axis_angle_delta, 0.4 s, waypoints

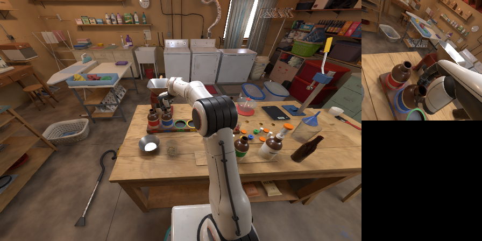R 777 226 190, 2 -1 -100, 86 50 1, 35, tips 21 40 176, 34 95 178, 9 98 178, -14 60 79, -31 59 72. Base. Camera 27 153 747, 75 -4 -66, -5 -100 0

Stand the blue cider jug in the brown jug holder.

position: -1.9 -2.3 4.9; rotation: -0.27 -0.90 0.34 0.1; gripper: 5.5; thumb: 0.1 -1.1 0.1; index: 0.0 0.9 0.0; middle: 0.0 0.7 0.0; ring: 0.0 -0.3 0.8; little: 0.1 -0.3 0.7
